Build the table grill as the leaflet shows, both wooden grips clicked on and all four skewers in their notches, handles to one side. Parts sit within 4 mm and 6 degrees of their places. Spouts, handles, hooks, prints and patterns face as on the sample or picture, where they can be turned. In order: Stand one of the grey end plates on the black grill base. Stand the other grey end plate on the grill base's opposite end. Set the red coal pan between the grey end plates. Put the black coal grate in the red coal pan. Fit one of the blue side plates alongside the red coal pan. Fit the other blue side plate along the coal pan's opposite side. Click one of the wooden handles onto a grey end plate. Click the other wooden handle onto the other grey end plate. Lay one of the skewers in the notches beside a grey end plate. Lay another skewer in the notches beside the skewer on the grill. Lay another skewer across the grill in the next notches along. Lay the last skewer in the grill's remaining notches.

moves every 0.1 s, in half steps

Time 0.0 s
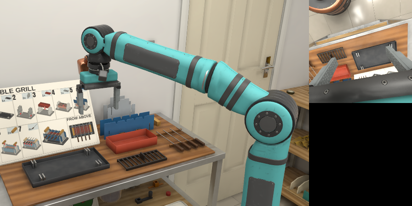C520 R463602516500600500413500450110

R504498499500500500460
R504500511500504500460
R504506532500510500460
R505514566500522500460
R508524598500532500468
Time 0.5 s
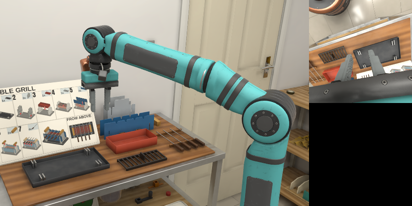C520 R463603523500600500410500457026

R509530623500540500500
R509532635500544500500
R511532641500544502500
R513532642502546500500
R513534642502546500500
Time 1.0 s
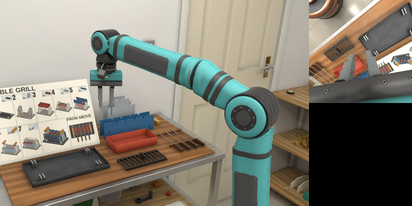C520 R465610550500600499401500486025

R511534643502546500500
R511534643502546500500
R511536643502546500500
R511534641502546500500
R511534641502546500500
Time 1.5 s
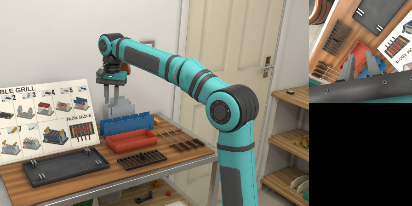C520 R466618579500600500402500518025

R511534641502544500500
R511534641500544500500
R511536641500544500500
R511534643500546500500
R509534641502546500500
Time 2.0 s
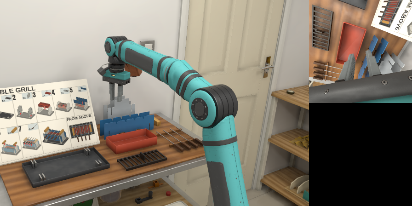C520 R468625608500600499412500548025

R509534641502546500500
R509536641502546500500
R511536641500546500500
R511534641500544500500
R510534637500544500500
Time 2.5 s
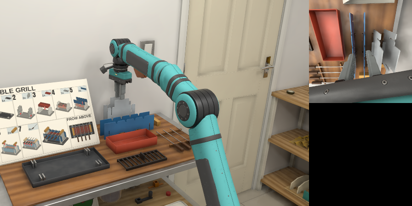C520 R470632637500600499432501573025

R508528619502538500500
R507522593502530500500
R506512558502520500500
R504504530
hold
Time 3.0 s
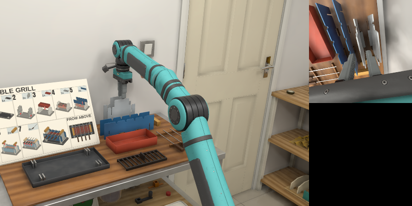C520 R471636652500600500446500584025

hold
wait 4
R501496496
hold
hold
hold
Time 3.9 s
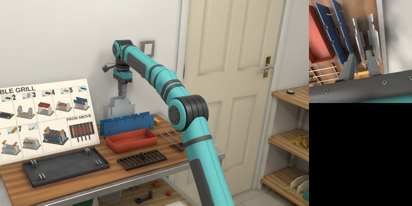C520 R471636652500600500446500584025

R502500498
R502510498
R501522496
R499536496
R499546496
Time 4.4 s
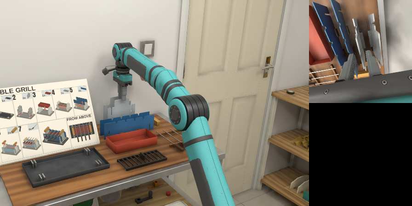C520 R471641652500600500446500584025

R500546498500500502500
R502538498
hold
hold
R502500498
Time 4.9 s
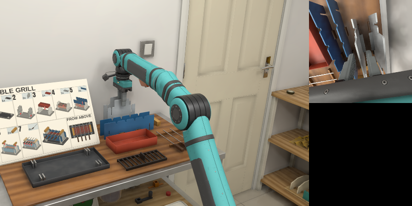C520 R471647652499600500446500584025

hold
hold
hold
R500498498500500500475
hold
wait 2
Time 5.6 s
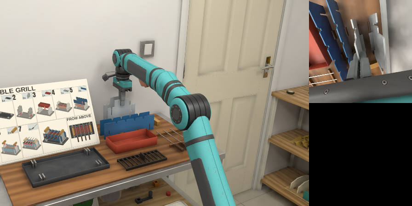C520 R471647652499600500446500584003

R502486498
R502466498
R502434498
R502398498
R500378490500492500500
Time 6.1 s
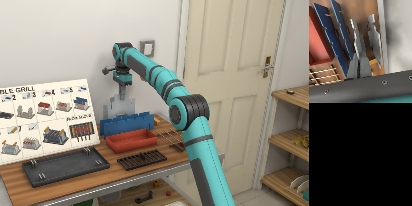C520 R471637652500600500446500584003

R493374475500478500500
R483396448500464500500
R469430417500458500500
R459462390500458500500
R451482373500458500500
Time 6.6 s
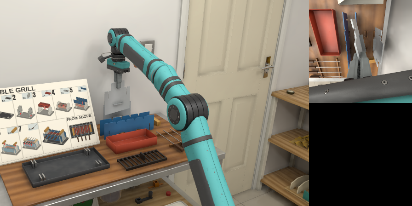C520 R465621638500600500427500569003

R453494369500460500500
R452498367500460500500
R450500367500460500500
R450500365500460500500
R448500368500460500500
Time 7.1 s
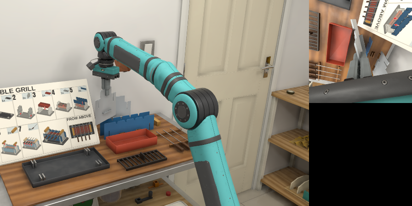C520 R455622612501600500411501545003

R444500369500460500500
R441500371500460500500
R439500372500460500500
R435500374500460502500
R434500377500460500500
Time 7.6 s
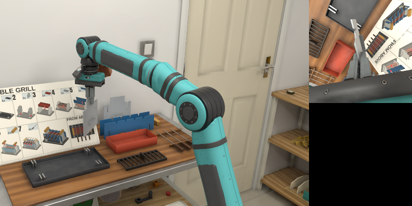C520 R442623586501600500402501518003

R430500380500460500500
R426500380500460500500
R423502383498460500500
R421502384498460500500
R417500386500460500500
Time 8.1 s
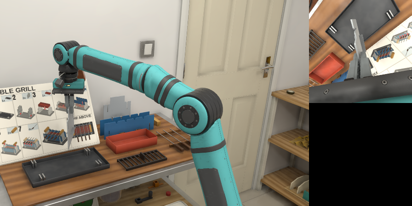C520 R426625562501600500401501490003

R414500389500460500500
R412502389500460502500
R412504391500460500500
R420518400500460500500
R431538414500458500500
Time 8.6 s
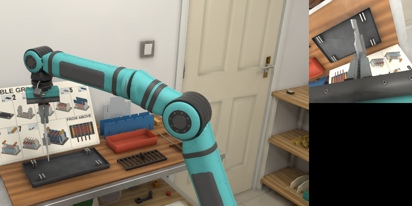C520 R408627541501600501407502462003

R450554437498462500500
R470560461498468500500
R488546482500480500500
R499526494
R502506498500496502500
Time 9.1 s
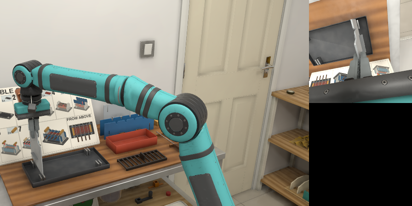C520 R403637534501600501415502447003

hold
hold
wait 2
R504494501
hold
hold
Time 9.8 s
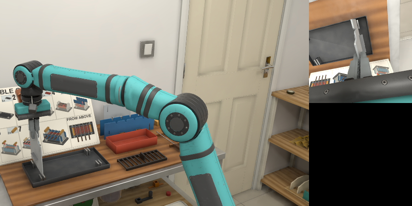C520 R403638534501600501416501446003

hold
R504492499
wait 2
R502504500
R502516500500500498500
R502528500
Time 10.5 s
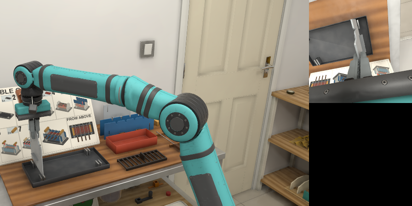C520 R403639534501600501416501446003

R502532500
R504532499
R504526499
R504514499
hold
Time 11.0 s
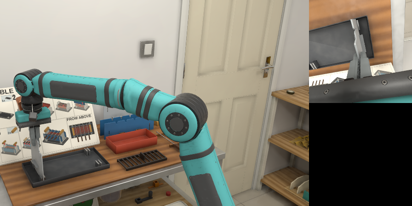C520 R403645534502600500416501446003

hold
hold
R502498500500500500514
hold
hold
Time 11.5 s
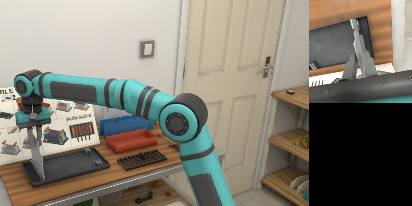C520 R403646534501600500416501446017

hold
R504494499
R504474499
R504450501500502500500
R506416507500512502500
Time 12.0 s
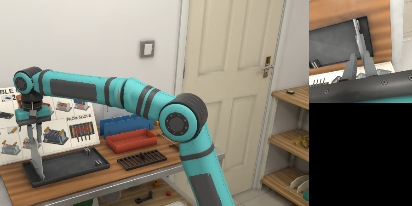C520 R403642535502600500415501447017

R512396520500522502500
R527402550500534502500
R543426581500540500500
R555458609500542500500
R564478624500542500509
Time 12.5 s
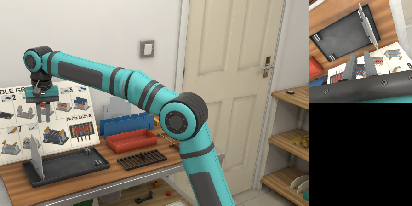C520 R409627548501600500405501468017

R565490629500542500500
R568494631500542500500
R568496633500542500500
R568496633502540500500
R569496635502540500500
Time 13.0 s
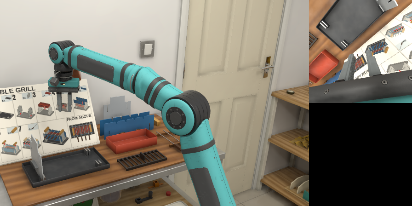C520 R423626575500600500400500497026

R568496633502540500500
R568496633500540500500
R568494633500540500500
R566496633500540500500
R568496633502542500500
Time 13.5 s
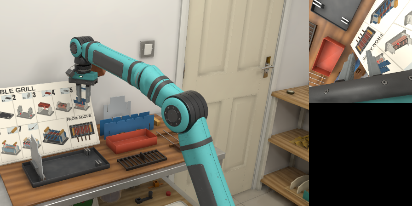C520 R436626602500600499403500526026

R568496633502542500500
R568496633502540500500
R568496633500540500500
R568496633500540500500
R568498633500540500500
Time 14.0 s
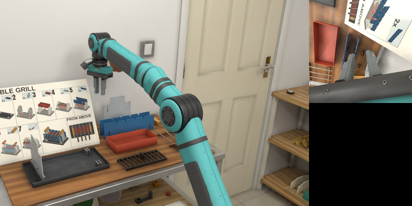C520 R449625629500600499415500552026

R568498633502540500500
R566498633502540500500
R565502629502542500500
R559522617500544500500
R551546598500544500500
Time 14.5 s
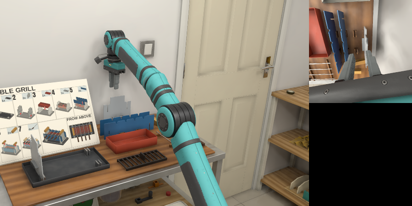C520 R462627655500600500434500575026

R534558565500536500500
R521558534502528500500
R508538511
hold
R502506500500502500500
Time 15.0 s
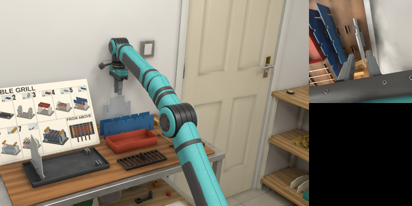C520 R465636661500600500446500584026

hold
hold
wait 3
R499498496
hold
hold
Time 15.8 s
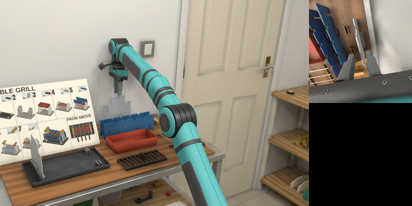C520 R465636662500600500446500584026

hold
hold
R501508496
R499522496
R499538496
R499548496
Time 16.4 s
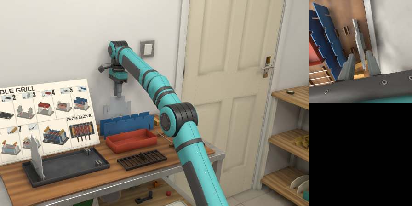C520 R464641661500600500446500584026

R502546498
R502536498
R502522498
hold
hold
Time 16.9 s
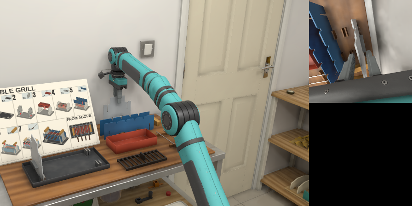C520 R464647661500600500446500584026

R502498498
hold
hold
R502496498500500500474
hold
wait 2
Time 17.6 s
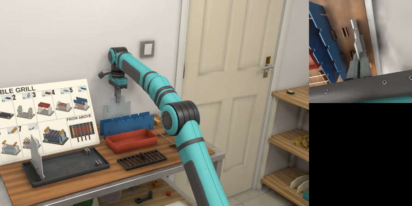C520 R465647661500600500446500584003

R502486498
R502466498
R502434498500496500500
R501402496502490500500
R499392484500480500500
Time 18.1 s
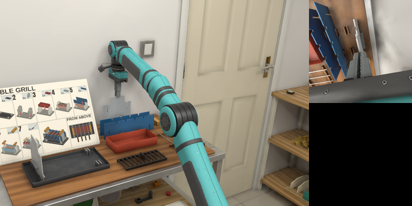C520 R465637661500600500444500583003

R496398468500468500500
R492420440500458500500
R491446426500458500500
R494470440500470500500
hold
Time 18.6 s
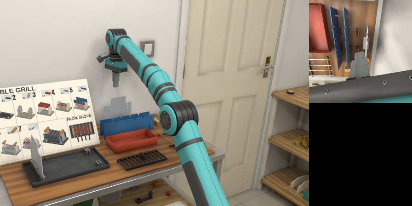C520 R463624651500600501426500567000

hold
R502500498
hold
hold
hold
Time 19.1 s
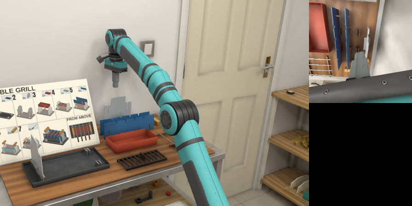C520 R463624650500600500425500566000

R502500500500502500526
R506512507502510502500
R510528518503520504500
R514544530506530507500
R518556539507536507500
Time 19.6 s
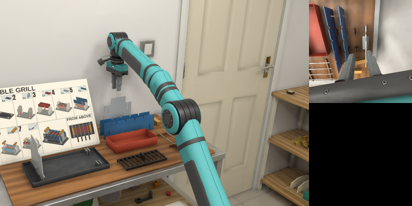C520 R464629654498600502433497574026

R516554538507536507500
R515544532507530505500
R510528518505520503500
hold
R502502502502504502500
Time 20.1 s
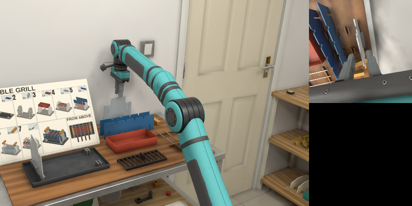C520 R466637659496600506446493584026

hold
hold
hold
R502510500
R500522500
R500540502
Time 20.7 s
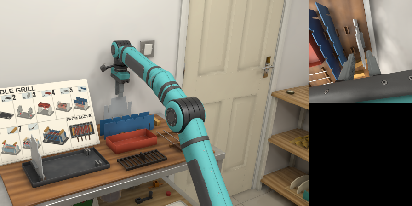C520 R466638659496600506446492584026

R498548502
R498546500
R500536500
R500520500
hold
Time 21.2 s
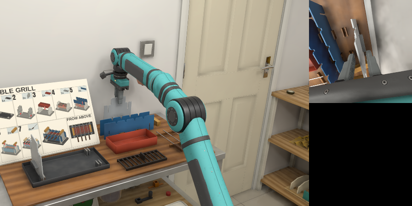C520 R466647660496600506446492584026

hold
R502498498
hold
hold
R502498498500500500474
hold
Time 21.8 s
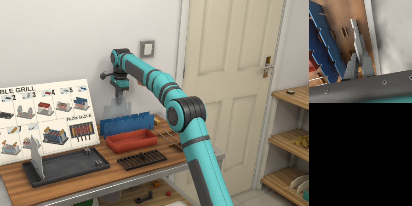C520 R466647660496600506446492584003

hold
hold
R502486498
R502466498
R502432498
R502396498502498500500
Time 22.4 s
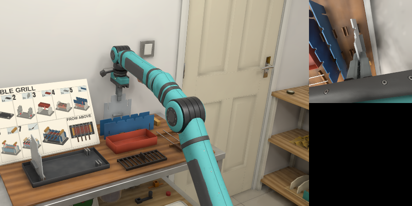C520 R466642660496600506446493584003

R500378492502488500500
R498380480500474500500
R493402458500462500500
R490428433498454500500
R485456407500452500500
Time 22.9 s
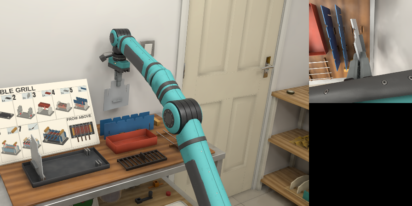C520 R465623653495600505430493571003

R483474387500450500500
R480488375500450498500
R481496369500450498500
R481498369500450498500
R481498369500452498500
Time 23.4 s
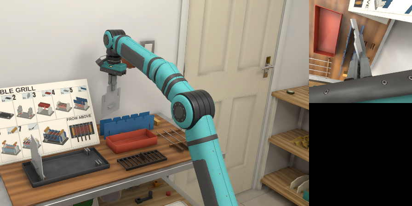C520 R460621628495600503409494542003

R481496367498452498500
R481498369498452498500
R481498369500450498500
R481496369500450498500
R481496369500450500500
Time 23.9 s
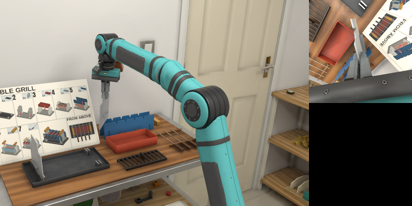C520 R456622602496600501400496508003

R481496369500450498500
R483498369500450498500
R483498369500452498500
R482502375500452500500
R485512387500452500500
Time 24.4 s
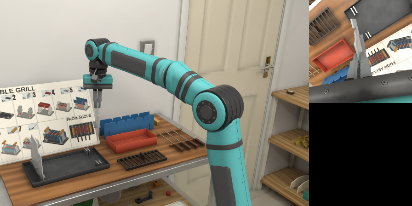C520 R451623576498600500404498474003

R489530406500450500500
R492556430500450498500
R495568456500458498500
R499568478500472498500
R502550489
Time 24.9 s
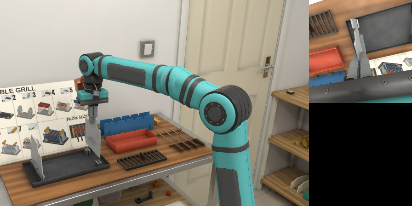C520 R450635564499600499415499447003

R503526495
hold
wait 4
R504494501
hold
hold
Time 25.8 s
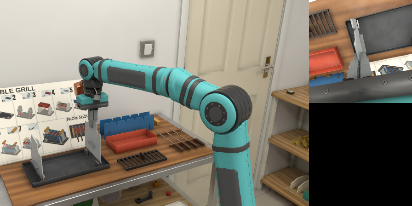C520 R450638564499600499416499446003

R504494501
hold
hold
R502504500
R502516500
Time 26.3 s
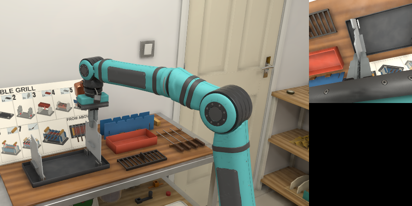C520 R450639565499600499416499446003

R502528500
R504532501
R504532499
R504526499
R504516499
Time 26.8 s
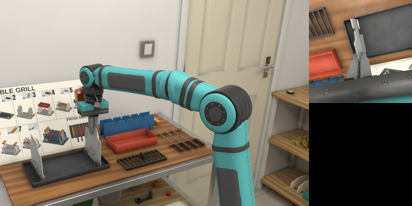C520 R450646565499600499416498446003

hold
hold
hold
R502498500502500500514
hold
hold
